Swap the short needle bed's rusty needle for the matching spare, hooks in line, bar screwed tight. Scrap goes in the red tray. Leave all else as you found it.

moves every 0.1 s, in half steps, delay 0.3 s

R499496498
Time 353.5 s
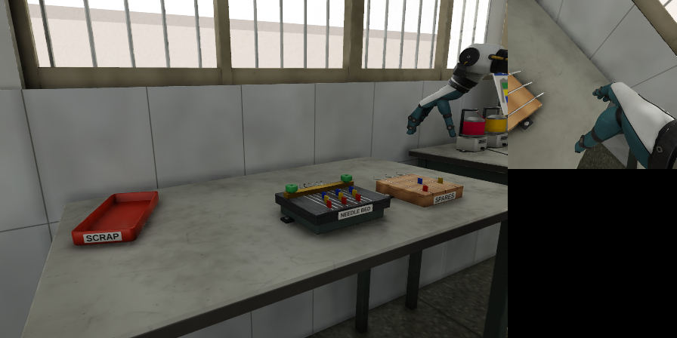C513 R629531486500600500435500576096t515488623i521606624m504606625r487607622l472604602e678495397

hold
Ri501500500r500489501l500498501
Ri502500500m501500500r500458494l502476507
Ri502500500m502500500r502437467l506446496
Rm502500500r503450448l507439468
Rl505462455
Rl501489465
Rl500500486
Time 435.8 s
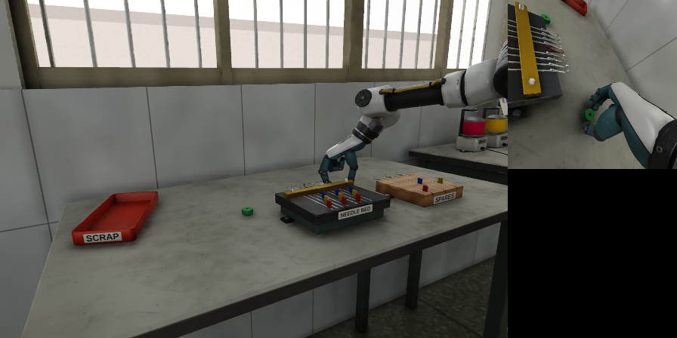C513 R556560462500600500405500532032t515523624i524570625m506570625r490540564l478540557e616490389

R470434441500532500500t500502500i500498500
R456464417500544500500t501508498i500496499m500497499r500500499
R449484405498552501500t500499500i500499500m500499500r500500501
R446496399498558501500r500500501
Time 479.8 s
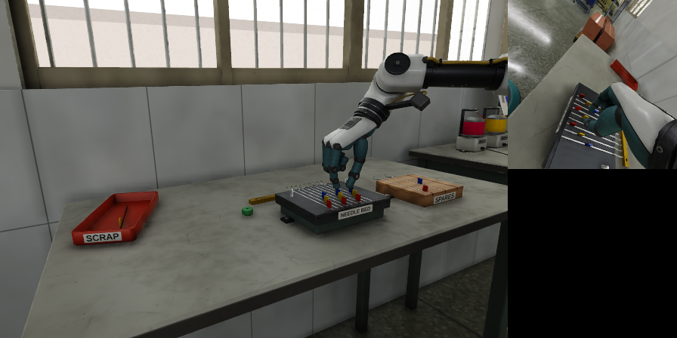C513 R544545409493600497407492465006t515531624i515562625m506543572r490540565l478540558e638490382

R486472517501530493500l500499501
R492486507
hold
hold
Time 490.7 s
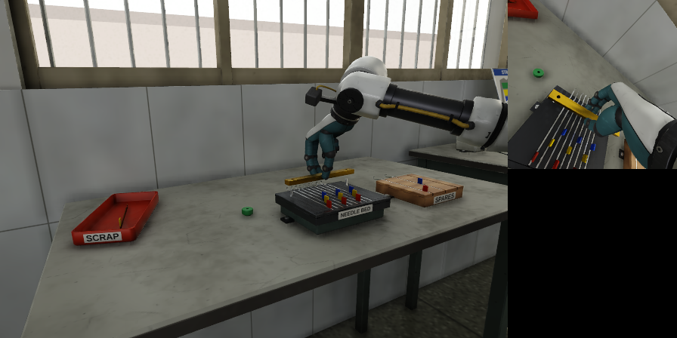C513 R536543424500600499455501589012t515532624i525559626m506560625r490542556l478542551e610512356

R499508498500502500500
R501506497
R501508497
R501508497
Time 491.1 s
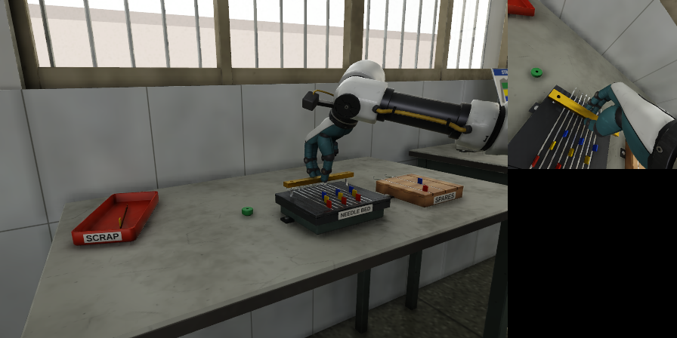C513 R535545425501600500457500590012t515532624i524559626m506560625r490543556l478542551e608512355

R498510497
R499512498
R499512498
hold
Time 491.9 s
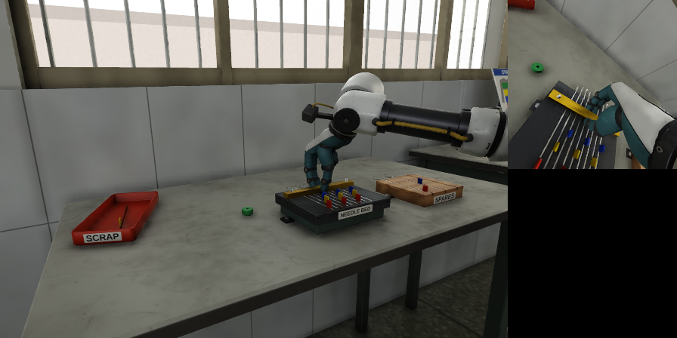C513 R535550425501600500458501591012t515532624i524559626m506560625r490543556l478542551e608513353

Rt501500500i500499500m500499500
Rt500498500i500502500m500502500
Rt500496500i500504500m500504500
R501498497t500495499i500508499m500507499r500499502l500499501
Ri500506500m500505500r500498504l500500503
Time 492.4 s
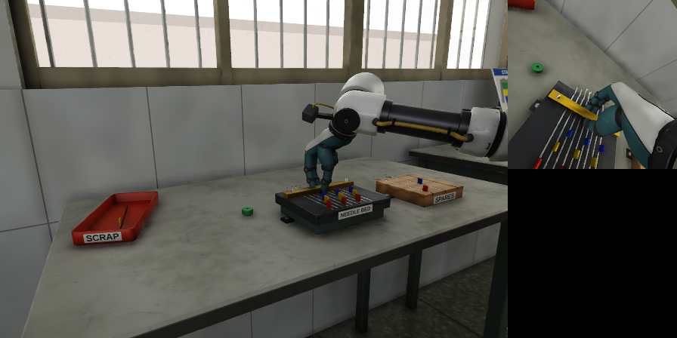C513 R535550425501600500458500591014t515531625i524560626m507560626r490543556l478542551e608513353

Rt500499500r500499503l500499503
Ri499500500r500499506l501498506
R499488498
R499470498r500499505l500500503
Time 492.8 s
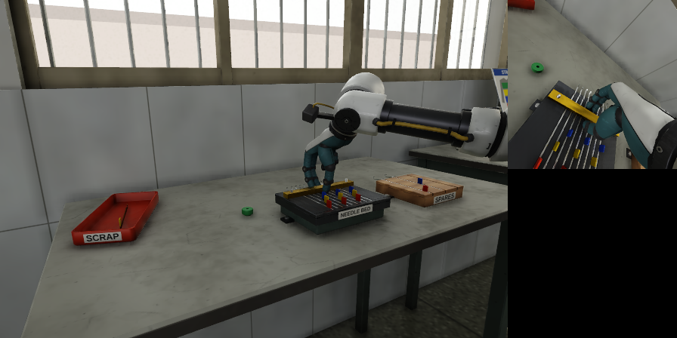C513 R535550424501600500458500591026t515526624i524567626m507567625r490541559l478541553e608513353

R506450510500494500500t500495500i500505500m500505500r500500502l500500502
R517436530500482500500r500500502
R531444556500466500500
R545470576500450500500
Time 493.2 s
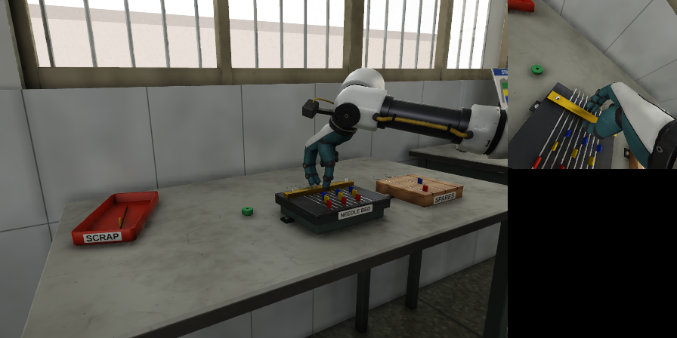C513 R535547425501600500457500590026t515526624i523567625m507567625r490540565l478539558e608513354

R553490592500440500500
R556498597498438501500
R552498593498442501500
R549500587501446502500
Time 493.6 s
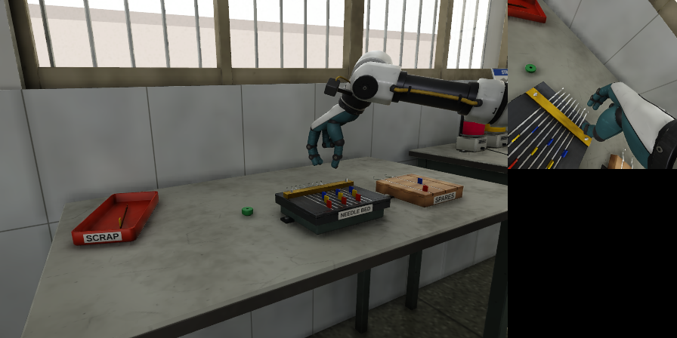C513 R542539437501600500435501576035t515522624i524572626m507572625r490540566l478539559e620505370

R541510578501452502500
R530540554501466502500
R518568531501478502500
R507570508
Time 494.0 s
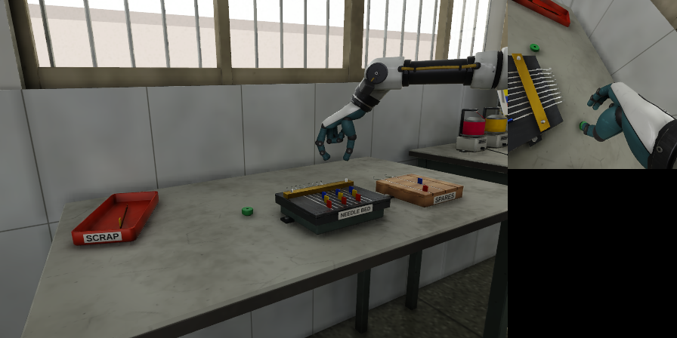C513 R552539454501600500412501548035t515522624i524572626m507572625r490540566l478539559e631487388

R500548500
R500522496
hold
R501496497
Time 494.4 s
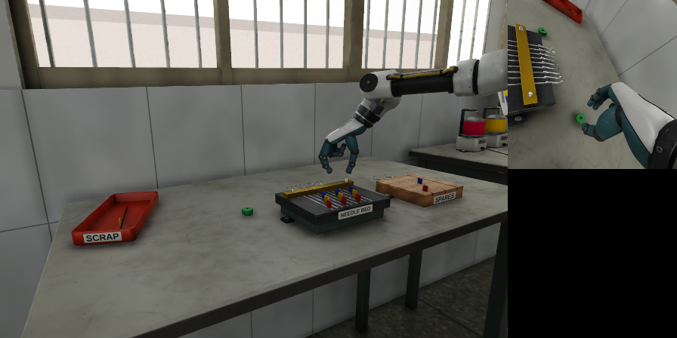C513 R556552462500600500405500532035t515522624i524572626m507572625r490540566l478539559e623487390

hold
hold
R500508496500498500500
R500520496
R500526496
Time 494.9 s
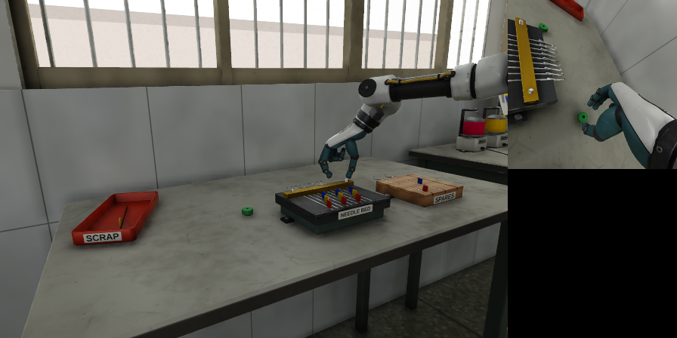C513 R556554462500600500405500532035t515522624i524572626m507572625r490540566l478539559e621489390

R498522497
R501520497500500500500
R501516497
R500508496
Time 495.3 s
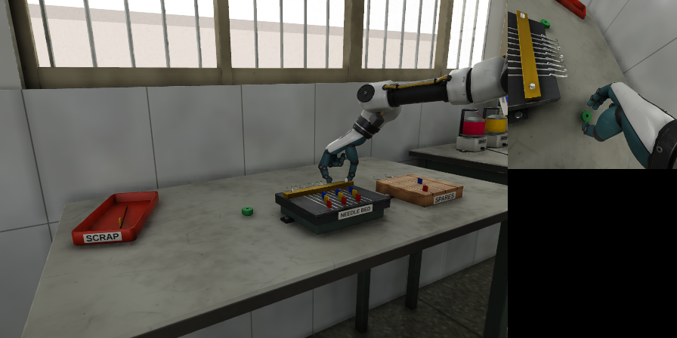C513 R556558462500600500405500531035t515522624i524572626m507572625r490540566l478539559e618490389

hold
R501498497
Rt500507500i500494500m500494500
Rt500503500i500497500m500498500l501500500
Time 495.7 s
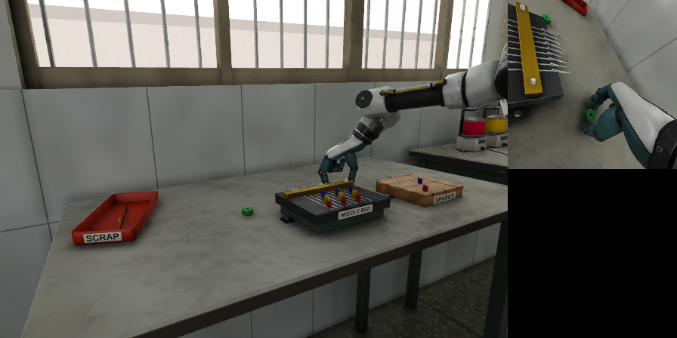C513 R556562462500600500405500531035t515522624i524572626m507572625r490540566l478539559e616491389

Rt501508499i500496499m500496499r500500499l501500499
Rt500505500i500494500m500494500r500499500l501500500
Rt500504500i500495500m500495500r500499500
Rt500500501i500496500m500498500
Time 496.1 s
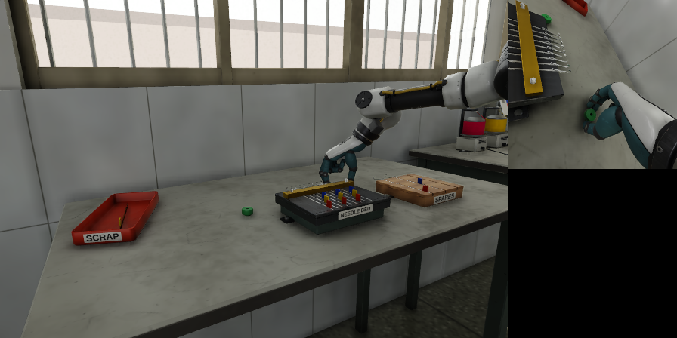C513 R556562462500600500405500531028t515525624i524568626m507569626r490540566l478539559e616491389

Rt500502499i500499499m500498499r500501500
R501496497t501510497i500497499m500496498r500501498l500500499
Rt501516495i499494498m499493497r500500497l500500497
Rt501517495i499493498m499492497r500500497
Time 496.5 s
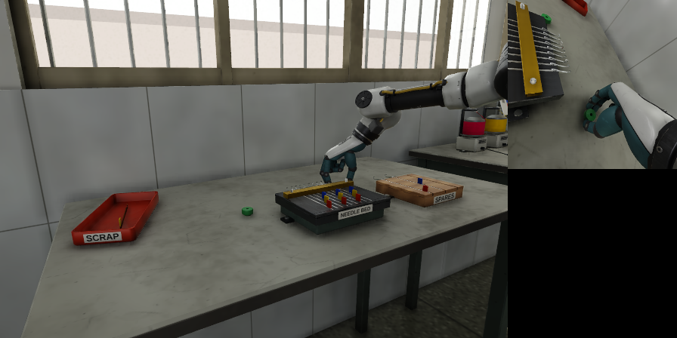C513 R556562462500600500405500531022t515528625i524564625m507565626r490540566l479539559e616491389

Ri499492498r500500497l501500497
Rm500491497r500500497
Rr500500497l501501498
Rm500492497r500500497l500500498
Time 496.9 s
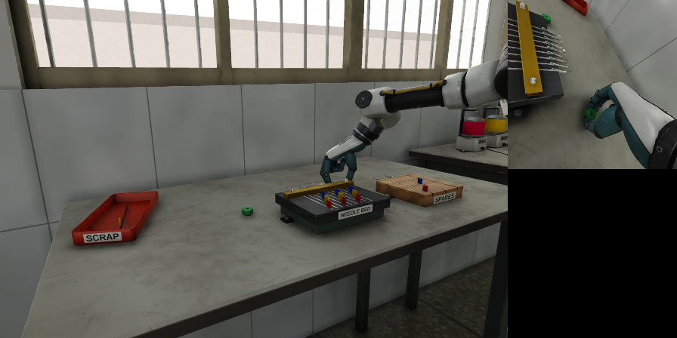C513 R556562462500600500405500531018t515531624i524563625m506565625r490540563l479539557e616491389

hold
Ri498493498r500501497l500500498
R501486497
R501468497
R501440497r500501499l500501499
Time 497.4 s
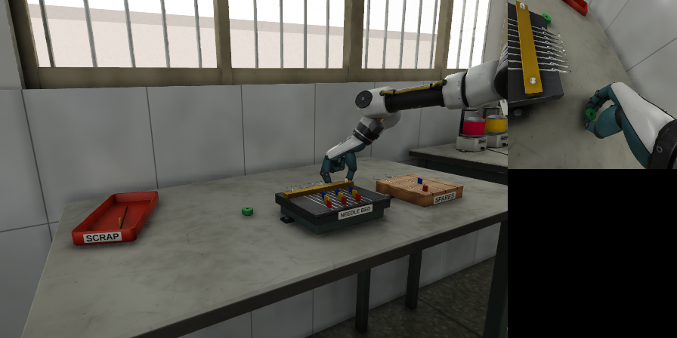C513 R556562462500600500405500531018t515530624i524563625m506564625r490540559l479539554e616491389

R500412496500498500500
R498406485500480500500
R497424463500452500500r499501499l500501499
R495452446500426500500
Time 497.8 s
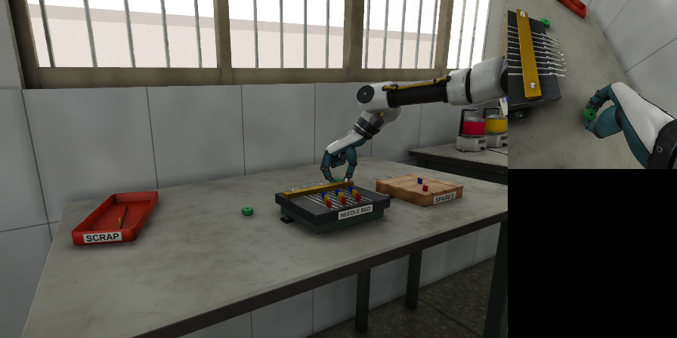C513 R556558462500600500405500531018t515530624i524563625m506564625r490541557l479540552e619489389

R494478437498412501500
R492492436498406501500
R491498434498408501500
R492498433498408501500
